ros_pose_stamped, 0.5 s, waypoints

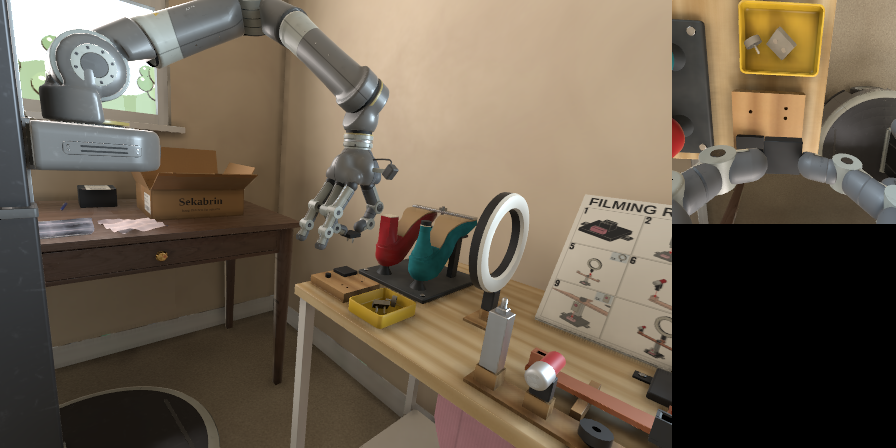R 445 -365 146, 1 0 -100, -100 8 -1, 24, tips 0 -26 158, 30 100 174, 0 22 160, -30 103 172. Base. Camera -63 -826 312, 69 69 -22, 72 -69 8
pose: {position: {x: 0.4451, y: -0.3653, z: 0.1459}, orientation: {x: -0.678, y: 0.735, z: -0.004, w: 0.001}}
gripper: {position: 0.0238}
thumb: {thumb_x: 0.0000, thumb_y: -0.0256, thumb_z: 0.1582}
index: {index_x: 0.0303, index_y: 0.0999, index_z: 0.1741}
middle: {middle_x: 0.0000, middle_y: 0.0215, middle_z: 0.1603}
ring: {ring_x: -0.0303, ring_y: 0.1034, ring_z: 0.1724}
base: {forward: 0.0000, left: 0.0000, turn_left: 0.000}

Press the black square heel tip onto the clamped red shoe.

pose: {position: {x: 0.4825, y: -0.3600, z: 0.1996}, orientation: {x: -0.678, y: 0.735, z: -0.001, w: 0.001}}
gripper: {position: 0.0090}
thumb: {thumb_x: 0.0000, thumb_y: -0.0166, thumb_z: 0.1540}
index: {index_x: 0.0303, index_y: 0.0951, index_z: 0.1760}
middle: {middle_x: 0.0000, middle_y: 0.0077, middle_z: 0.1541}
ring: {ring_x: -0.0303, ring_y: 0.0945, ring_z: 0.1760}
base: {forward: 0.0001, left: 0.0000, turn_left: 0.000}
